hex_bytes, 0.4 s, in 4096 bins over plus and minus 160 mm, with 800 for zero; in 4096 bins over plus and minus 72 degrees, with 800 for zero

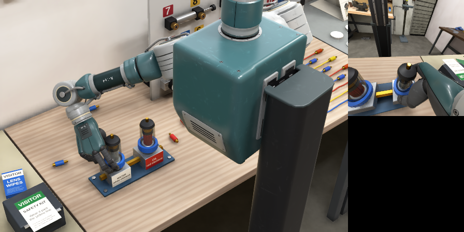R -167 1060 1109, 45 89 7, 14 0 -99, 51, tips 14 13 124, 24 80 125, 7 79 125, -10 43 56, -22 42 51. Base. Camera 1136, 0 63 78, 100 -1 0

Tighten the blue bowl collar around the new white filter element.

81F7F18055FA802BF5A0480A7F880D7F981080A800800800800800800800800800800800800
